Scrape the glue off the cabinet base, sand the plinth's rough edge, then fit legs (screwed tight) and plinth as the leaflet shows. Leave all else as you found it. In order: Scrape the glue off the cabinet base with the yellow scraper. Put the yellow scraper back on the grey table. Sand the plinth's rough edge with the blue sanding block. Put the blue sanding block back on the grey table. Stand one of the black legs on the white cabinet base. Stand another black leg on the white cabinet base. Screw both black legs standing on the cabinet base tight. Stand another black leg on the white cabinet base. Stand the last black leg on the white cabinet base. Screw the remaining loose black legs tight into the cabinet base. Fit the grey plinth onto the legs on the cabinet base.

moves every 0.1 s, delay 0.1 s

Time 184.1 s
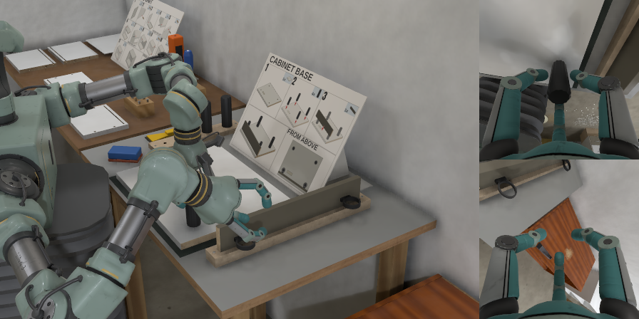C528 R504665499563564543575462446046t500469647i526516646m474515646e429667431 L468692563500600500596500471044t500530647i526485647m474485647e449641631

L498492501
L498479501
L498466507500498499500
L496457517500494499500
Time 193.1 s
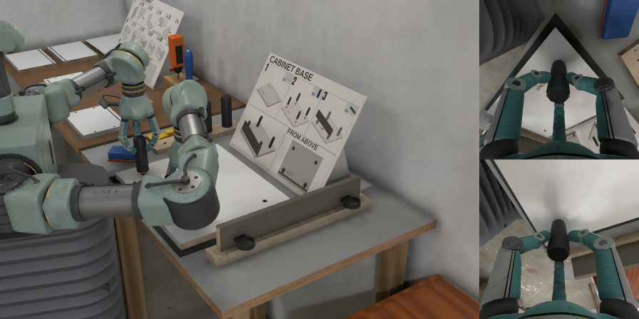C528 R468691563500600500594500467031t500477647i520512647m480512647e474652496 L429690628501600499472501596027t500520645i519489646m481489646e412654691

Rt500514492i484490489m517490489 L500503498
Rt500522487i474485481m527484481 L500503498
Rt500516492i481489489m520488488 L500502498
hold
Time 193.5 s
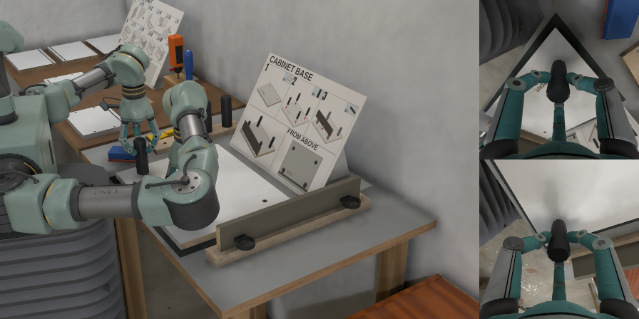C528 R468692563500600500594500467028t500478646i519511645m481511646e474653496 L429692627500600499472501596027t500521646i519489646m481490646e412655691

Rt500514493i483490491m518489490
hold
Rt500515493
hold
R499499499500512500500 L499500498500511500500
R499499499500533500500 L499500498500532500500
R499499499500553500500 L499500498500552500500
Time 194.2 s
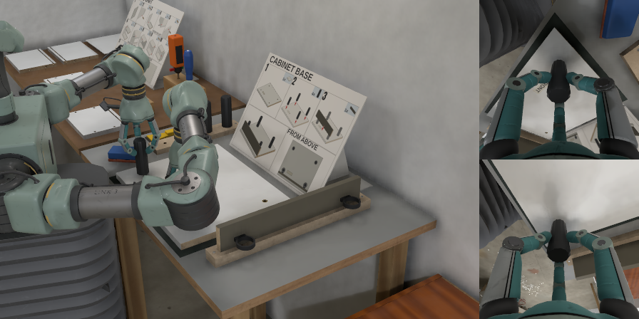C528 R468692563500600500592500461028t500478646i519511646m481511646e474653496 L429692627500600499477501597027t500521645i519489645m481490646e412655691

R499499499500564500500e501507501 L499500498501563500500
R499499499500567500500e500501501 L499500499501567500500
R499499499500568500500t500516493i481490490m519488489 L499500499500568500500
R499499499500568500500t500515493i482491490m518489489e500501500 L499500499500568500500
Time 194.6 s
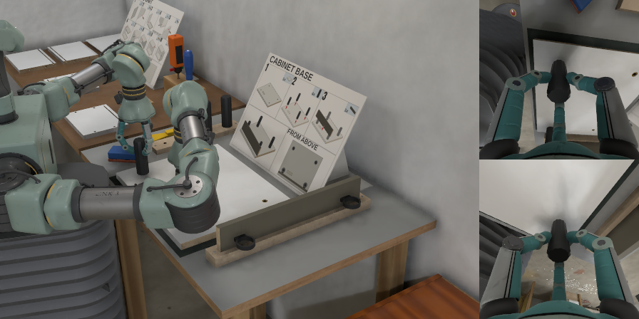C528 R468692563500600500544500410028t500478646i519511646m481511646e474655497 L429692627500600500545500589027t500521645i519489645m481490646e411651692

R499499500500569500500m518489490e500500501 L499500499500568500500
R499499500500569500500 L499500499500568500500
R499499499500569500500e500501500 L499500499500568500500i474516483m527513484
R499499499500568500500e500501501 L499500499500568500500
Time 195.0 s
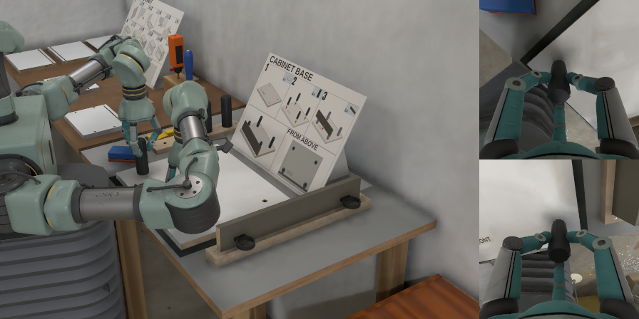C528 R468692563500600500467500406028t500478646i519511645m481511646e474655497 L429692627500600500595500531027t500521645i519489645m481490646e409647692

R500499499500568500500e500498498 L499500499500568500500
R499499499500568500500e500499498 L499500499500567500500
R500499499500569500500 L499500499500567500500
R499499500500569500500e500502501 L499500499500567500500
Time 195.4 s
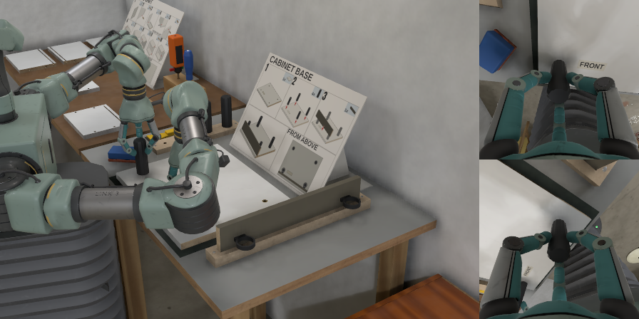C528 R468692563499600500410500457028t500478646i519511645m481511646e474655497 L429692627500600500589500455027t500521645i519489645m481490646e408643693

R499499500500568500500e500501500 L499500500500568499500
R500499500500568500500e500500499 L499500500500568499500
R500499499500568500500t500515493i480490489m518487488e500500500 L499500500500568500500
R500499500500569500500t500514494i482491491m517487490e500500499 L500500499500567500500
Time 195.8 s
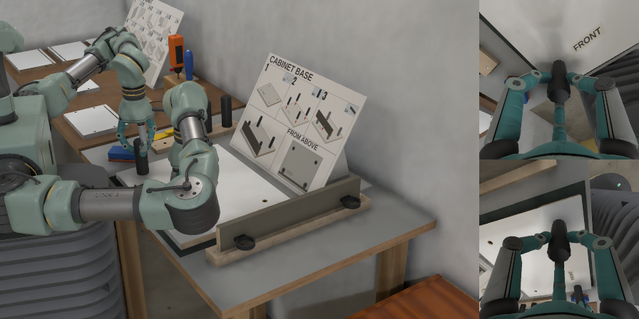C528 R468692563500600500406500534028t500478646i519511645m481512646e474655497 L429692627500600500532500405027t500521645i519489645m481490646e406641693

R499499500500569500500t500515493i480490489m519487488e500500500 L500500499500567500500
R500499499500569500500t500518492i478488487m521485487e500501499 L500500499500567500500
R500499499500568500500t500520490i475487485m524484484e500500500 L500500500500567500500
R500499499500568500500t500514494i482491491m517488490 L500500499500568500500
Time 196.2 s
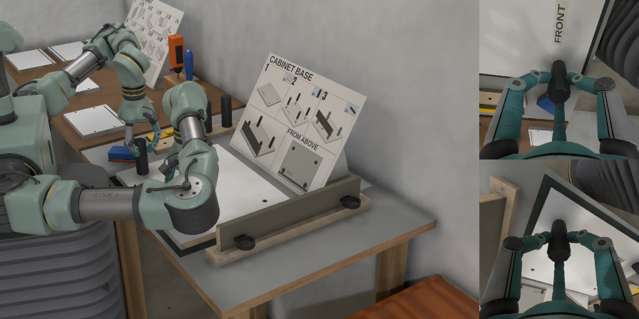C528 R468692563500600500459500591028t500478646i519511645m481511646e474655497 L429692627500600500456500410027t500521645i519489645m481490646e405638693

R500499499500568500500t500516493i479489489m520486488 L500500499500568499500
R500499500500568500500t500519491i476488486m522485485 L500500499500568499500
R500499499500569500500t500517492i479489488m520486487 L500500499500567500500
R500499499500558500500t500508497i489494495m510493495 L500500499500567500500
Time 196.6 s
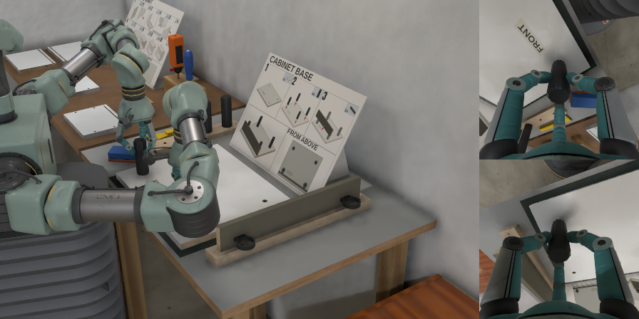C528 R468692563500600500535500594028t500478646i519511645m481511645e474658498 L428692627500600500406500467027t500521645i519489645m481490646e404635693

R499499499500539500500t500501500i500500501m500500501 L500500499500567500500
R499499499500519500500t500499500i501501500m499501500 L500500499500557500500t500489496i486509493m515506494
Rt500498500i502502500m498501500 L500500499500538500500t500499500i499500500m501500500
Rt500497499i502502499m497501499 L500500499500519500500t500501500i501499500m499499500
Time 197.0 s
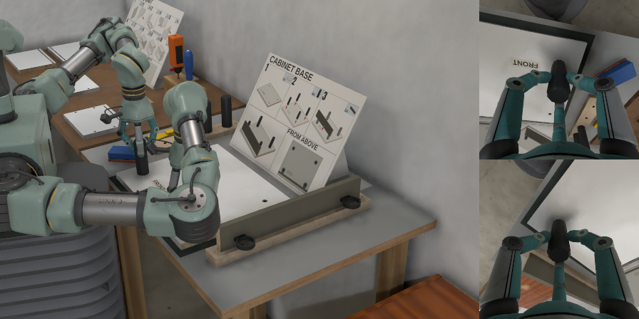C528 R468692563500600500572500569032t500476646i521511646m480512646e474663500 L429692627500600500407500538028t500521646i520489646m481490646e403634692

Rt500494500i504503500m494502500 Lt500502500i502499500m498499500
Ri505503500 L500500499500502500500t500503500i503499500m497498500
Ri504502501m496502501 Lt500506500i505497500m495496500
Lt500507500i505497500m495496500
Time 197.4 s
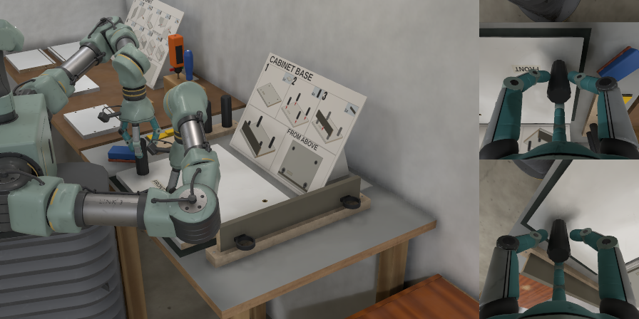C528 R468692563500600500572500569042t500471646i525514646m475514646e474663500 L429692627500600500412500547034t500525646i522487646m478488646e403634692

Rt500499500 Lt500505500
hold
Li501499501
L499499498
hold
L499498498
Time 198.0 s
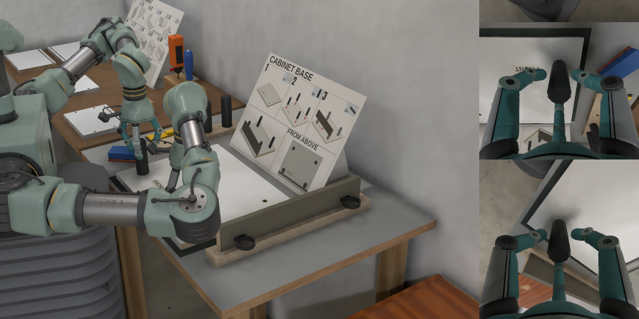C528 R468692563500600500572500569045t500469646i527515647m474515647e474663500 L429692627500600500412500547046t500531646i527484647m473485646e403633692

hold
hold
R499499499500478500500 L499499499500478500500
R500499499500457500500 L499499499500457500500
R500498499500439500500e499478491 L499499499500439500500
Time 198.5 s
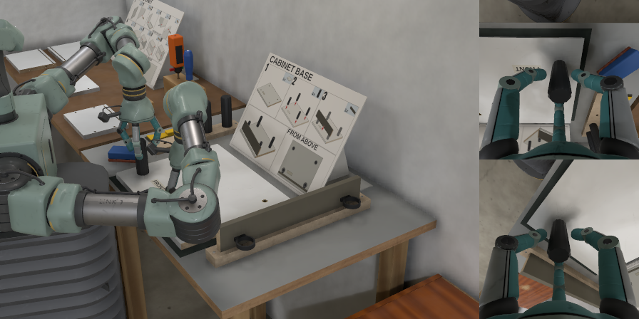C528 R468692563500600500569500572045t500469646i527515647m474515647e474663500 L429692627500600500410500544046t500531646i527484647m473485646e404633692

R500498499501434500500 L499499499500434500500
R499499499501433500500 L499499499500432500500
R499498499501433500500 L499498499500432500500
R499498499500433500500 L499498499500432500500
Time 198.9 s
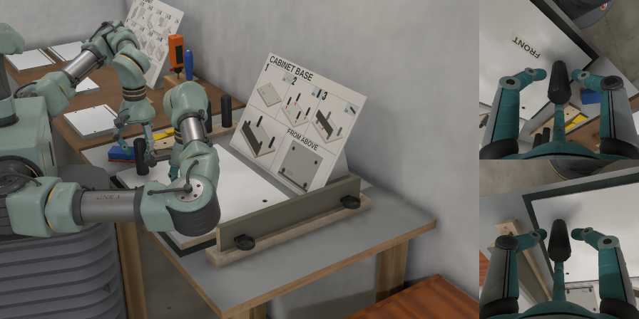C528 R468692563500600500503500600045t500469646i527515647m474515647e474656497 L429692627500600500404500473046t500531646i527484647m473485646e404637692

R499499499500432500500 L499499499500432500500e504504500
R499499499500432500500 L499499499500432500500
R499499499500432500500 L499498499500432500500
R499499499500432500500 L499499499500432500500
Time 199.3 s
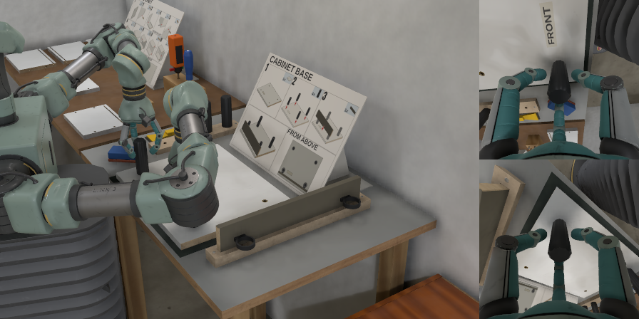C528 R468692563500600500432500573045t500469646i527515647m474515647e473649495 L429692627500600500452500413046t500531646i527484647m473485646e405638693

R499499499500432500500 L499499499500432500500
R499498499501433500500 L499499499500433500500
R499498499501433500500 L499499499500433500500
R499498499501433500500 L499498499500433500500
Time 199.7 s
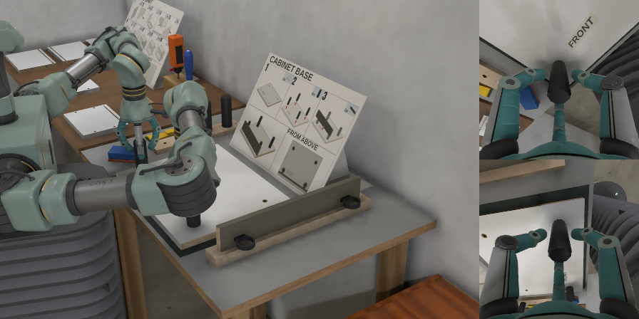C528 R468692563499600500400499503045t500469646i527515647m474515647e472643494 L429692627500600499528499404046t500531646i527484647m473485646e406641693

R499499499500432499500 L499498498500432500500
R499499499500432499500e498491500 L499499498500432500500
R499499499500432500500 L499499499500432500500
R499499499500432500500 L499499499500432501500
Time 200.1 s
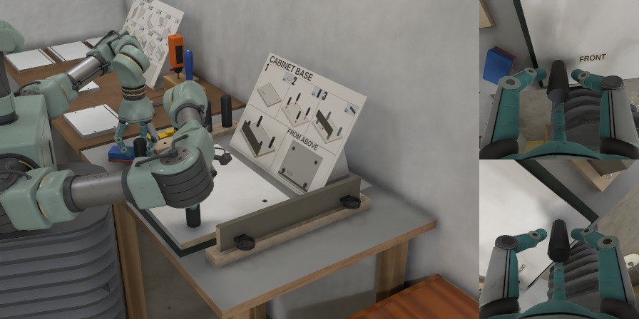C528 R468692563500600500427500432045t500469646i527515647m474515647e471638493 L429692627500600500587499451046t500531646i527484647m473485646e407644693

R499499500500432500500 L499498499500432501500
R499498499501432500500 L499499499500432500500
R499498499501432500500 L499499499500432500500
R499498499500432500500 L499499499500432500500
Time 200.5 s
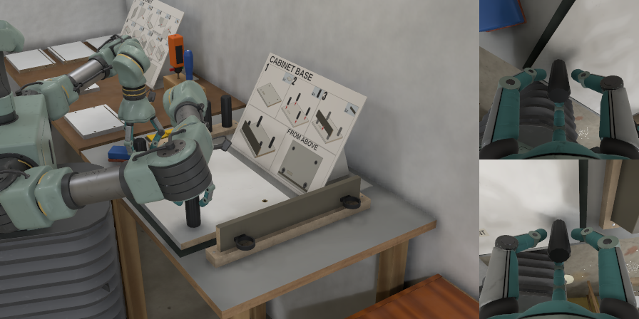C528 R468692563500600500497500400045t500469646i527515647m474515647e470635493 L429692627500600499596500528046t500531646i527484647m473485646e409647692

R499499499500432500500 L500498499500432500500
R499499499500432500500 L499498499500433500500
R500499499500433500500 L499499499500433500500
R499499499500433500500 L499499499500433501500
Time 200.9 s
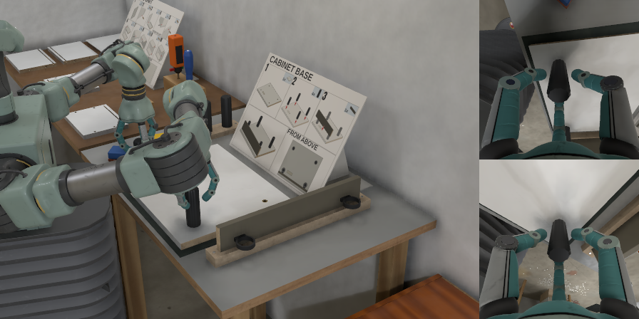C528 R468692563500600500569500427045t500469646i527515647m474515647e469631493 L429692627500600500548500588046t500531646i527484647m473485646e411651692

R499498499500432500500 L499499499500432501500
R499498499500432500500 L499498499500432500500
R499499499501435500500t500503500i496498500m504498500 L499499499500435500500t500497501i496503500m503501501
R499500499500452500500t500511500i490494500m510494500 L499499499500452500500t500489501i489506500m510505501
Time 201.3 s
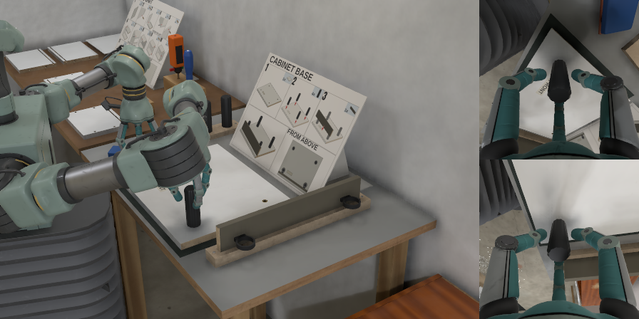C528 R468692563500600500600500497045t500469646i527515647m474515647e467628493 L429692627500600500472500596046t500531646i527484647m473485646e413656691

R499500499500472500500i490494500m510494500 L499500499500472500500t500489500i489506499m510506500
R499500499500488500500t500511500i490495500m510495500 L499500499500488500500t500488500i490506500m511506500
Rt500504498i493496496m507497496 Lt500494497i493504496m507504496
Rt500512493i483489489m519490489 Lt500486492i482511489m518511489
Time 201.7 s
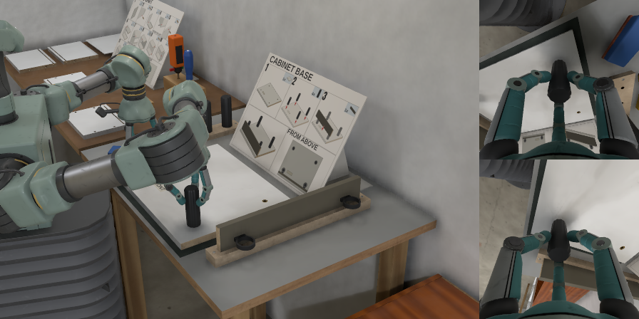C528 R468692563500600500592500539030t500477647i520512648m480511648e467627493 L429692627500600500434500575030t500523648i520489648m480488648e414659690

Rt500520488i474483481m528485480 Lt500478487i473516481m526517481
Rt500521488m528485481 Li473515482
Rt500521489m527486482
R499498499500512500500 L499498499500513500500t500478488
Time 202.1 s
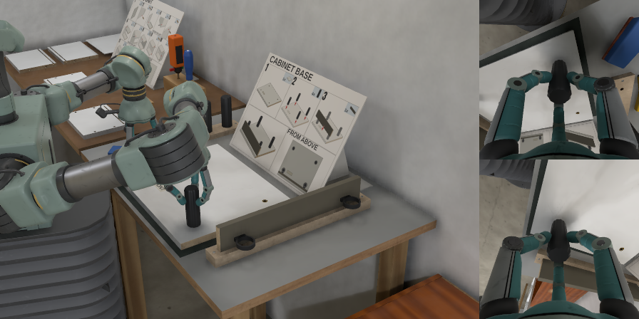C528 R468692563500600500591500540027t500478646i519511646m481510646e467627493 L429692627500600500434500575027t500522646i519490646m482489646e414659690

R499498499500534500500 L499498499500534500500
R499498499500554500500m526486483 L499498499500555500500
R499498500500565500500 L499498499500566500500
R499498500500568500500 L499498499500570499500
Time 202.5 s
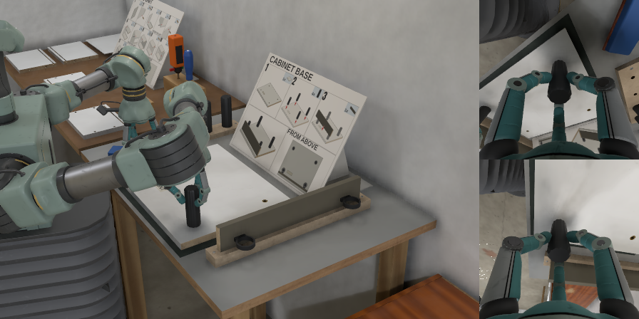C528 R468692563500600500599500512027t500478645i519511646m482511646e467628493 L429692627500600500459500591027t500522646i518489646m481489646e413657691

R499498500500569500500e504512501 L500498499500571499500
R499498500500569500500 L500498499500571499500
R499498500500569500500 L500498499500571500500
R499498500500569500500 L500498498500571500500
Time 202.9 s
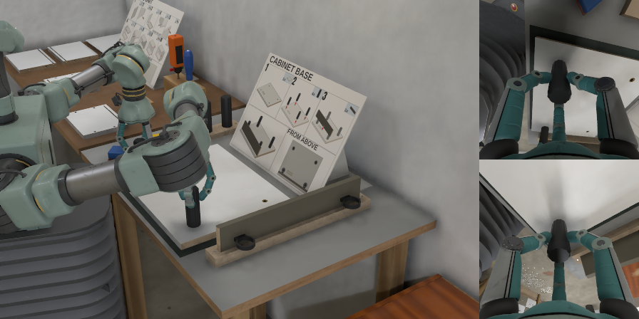C528 R468692563500600500578500438027t500478645i519511646m482511646e468631493 L429692627500600500538500592027t500522646i518489646m481489646e411652692

R500498500500570500500 L500498498500571500500
R500498500500570500500 L500498498500571499500
R500498500500570500500 L500498498500571499500
R500498500500569499500 L500498498500571499500
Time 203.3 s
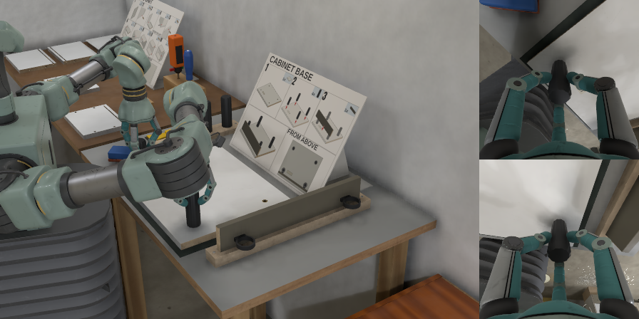C528 R468692563499600500509500400027t500478645i519511646m482511646e469634493 L429692627499600500594501535027t500522646i518489646m482489646e409648692

R500498499500569499500 L500498498500571499500
R500498499500569500500t500520490i474484482m525484483e504514502 L500498498500571499500
R500498499500569500500 L499498498500572500500
R500498499500569500500 L499498498500572500500
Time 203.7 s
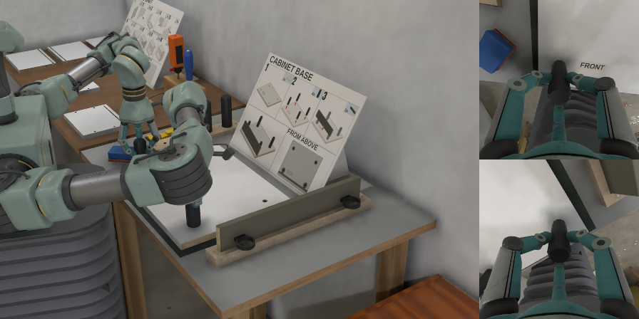C528 R468692563500600500435500424027t500478645i519511646m482511646e471638493 L429693627500600500590500455027t500522646i518489646m481489646e407644693

R500498499500569499500 L499498498500571500500
R500498499500570499500 L499498498500571499500
R500498499500570500500e504519504 L499498498500571499500
R500498499500570500500 L499498498500571500500
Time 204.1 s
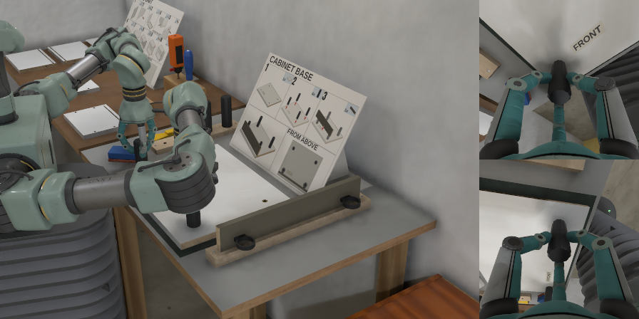C528 R468692563500600500400500494027t500478645i519511646m482511646e472643494 L429693627500600500528500404027t500522646i518489646m481489646e406641693

R500498499501569500500 L499498498500571500500t500479489i475517482m526517482
R500498499500569499500 L499498498500571500500
R499498499500569500500 L499498499500571500500
R499498499500570500500 L499498498500571500500
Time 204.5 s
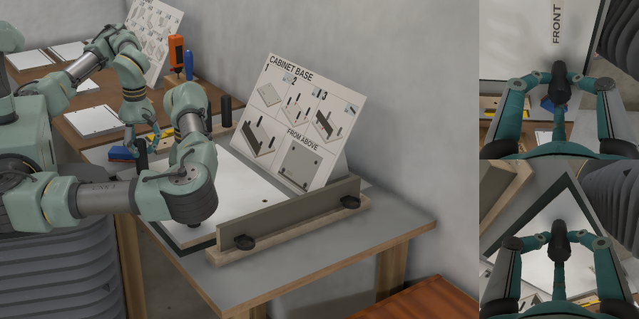C528 R468692563500600500426500568027t500478645i519511646m482511646e473649495 L429693627500600500449500414027t500522646i518489646m481489646e405638693

R499498499500570500500 L499498498500571500500
R499498499500569500500 L499498498500572500500
R499498499500569500500 L499498499500572500500
R499498499500558500500t500511496i486491493m513491493 L499498499500560500500t500489495i487509493m515508493
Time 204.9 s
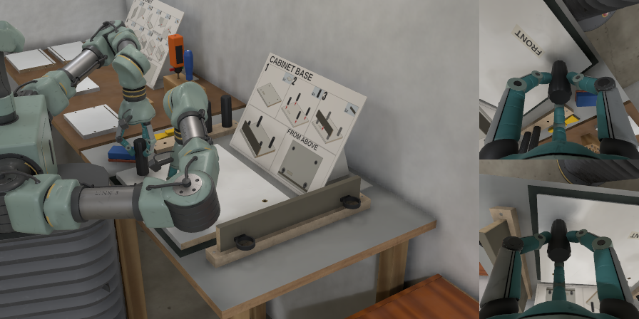C528 R468692563500600500498500600027t500478645i519510646m482511646e474654497 L429693627500600500402500479027t500522646i518489645m481490646e405636692

R499498499500539500500t500501500i500500501m501500500 L499498499500540500500t500499500i499500500m501500500
R499498499500519500500t500499500i501501500m499501500 L499498499500520500500t500501500i501499500m499499500
R499499499500507500500t500498500i502502500m498501500 Lt500502500i502499500m498499500
Rt500497499i502502499m497501499 Lt500503500i503499500m497498500
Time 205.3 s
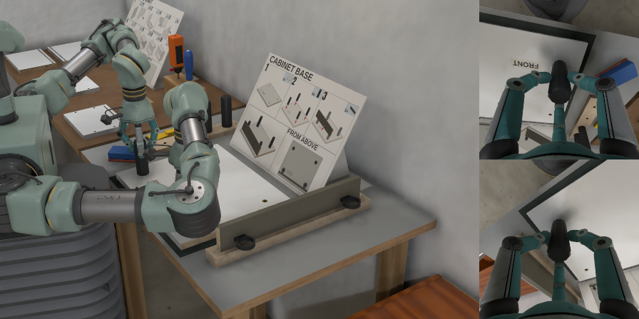C528 R468692563500600500549500587031t500476646i521511647m481512646e474658498 L429692627500600500406500534031t500524646i519488646m479489647e404635692

Rt500494500i505503500m494503500 Lt500506500i506497500m495496500
R499499499t500494500i505503500m494503500 Lt500506500i506497500
Rt500496501 Lt500504500
R499499499500496500500 L499499499500496500500t500501500
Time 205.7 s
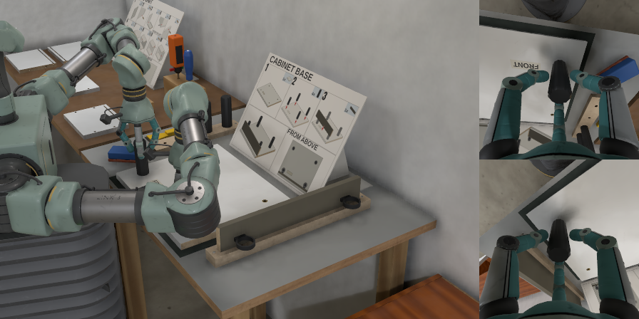C528 R468692563500600500550500586042t500471646i525514646m476514646e474658498 L429692627500600500406500535042t500530646i524486646m475485647e404635692

R499499499500478500500 L499499499500477500500e500500500
R499498499500457499500 L499499499500455500500
R499498499500441500500e499487495 L499498499500438500500
R499498499500435500500 L499498499500431500500
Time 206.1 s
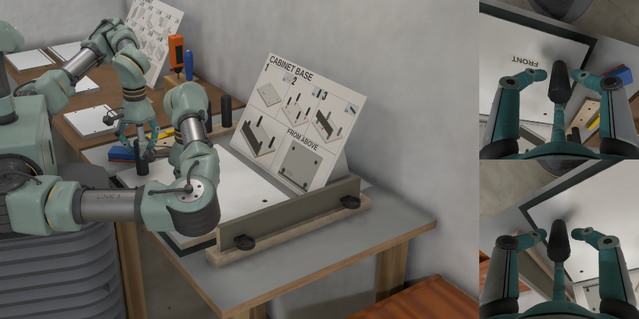C528 R468692563500600500532500595045t500469647i527515646m474515646e474656498 L429693627500600500401500515045t500531646i526485646m474485647e404635692

R499499499500433500500 L499499499500429500500
R499499499500433500500 L499499499500429500500
R499499499500433500500 L499499499500429500500
R499499499500433500500 L499498499500429500500
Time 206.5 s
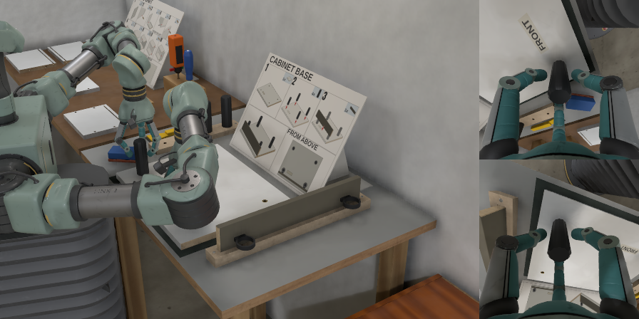C528 R468692563500600500458500591046t500469647i527515646m474515646e473651496 L429692627500600500421500439045t500531646i526485646m474485647e405637693

R499499499501433500500 L499498499500429500500
R499498499501432500500 L499498499500429500500
R499498499501432500500 L499499499500429500500
R499498499500432500500 L499499499500429500500
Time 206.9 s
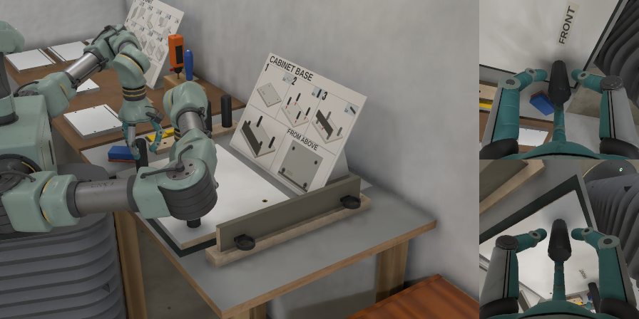C528 R468692563500600500406500535046t500469647i527515646m474515646e472645494 L429692627500600499491499400045t500531646i526485646m474485647e406640693

R499499499500433500500e498489499 L499499499500429500500
R499499499500433500500 L499499499500429500500
R499499499500433500500 L499498499500429500500
R499499499500433499500 L499499498500429501500
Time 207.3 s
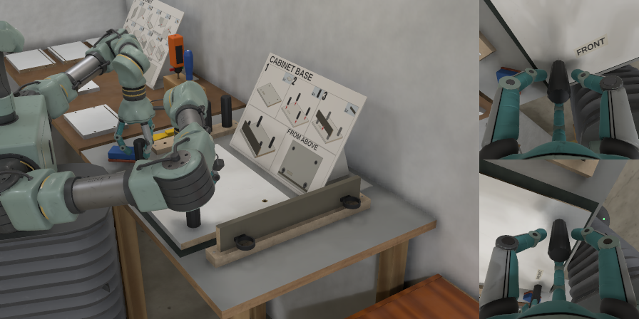C528 R468692563499600500409499458046t500469647i527515646m474515646e471640494 L429692627500600499567499425045t500531646i526485646m474485647e407643693

R499498499501432500500 L499498498500429501500
R499498499501432500500 L499499498500429501500
R500498499500432500500 L499499499501429500500e504506499
R499499499500433500500 L499499499501429500500
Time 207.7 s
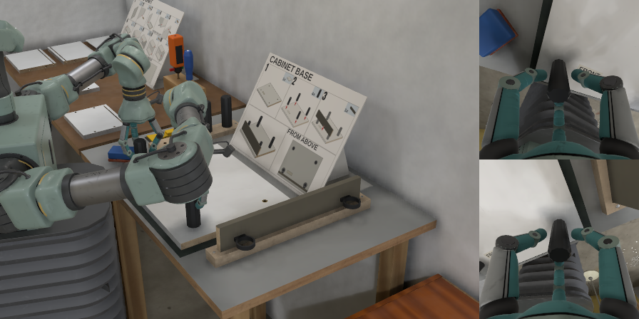C528 R468692563500600500465500406046t500469647i527515646m474515646e470636493 L429692627500600499600500498045t500531646i526485646m474485647e408646693

R499499499500433500500 L499498499500429500500
R499499499500433500500 L499498499500429500500
R499498499501432500500 L499499499500429500500
R499498499501432500500 L499499499500429500500
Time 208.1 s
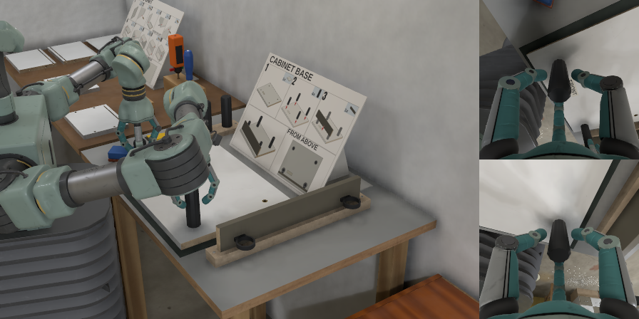C528 R468692563500600500541500409046t500469647i527515646m474515646e469632493 L429692627500600499569500572045t500531646i526485646m474485647e410649692

R499499499500432500500 L499499499500429500500
R499499499500433500500 L499499499500429500500
R499499499500433500500 L499499499500429500500
R499498499500433500500 L499499499500432500500t500496500i497502500m504502500
